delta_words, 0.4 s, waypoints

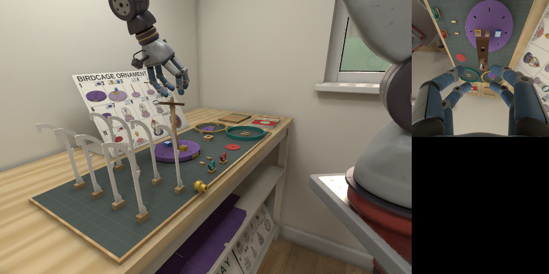R -99 84 712, 35 90 27, -82 16 55, 46, tips 19 -36 147, 18 26 147, -18 26 147, -18 -26 147. Base. Camera 1105, -1 33 95, 100 2 0

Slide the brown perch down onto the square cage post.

R right 0 close 20t500512498i500487497m500487497r500513497 B500500500
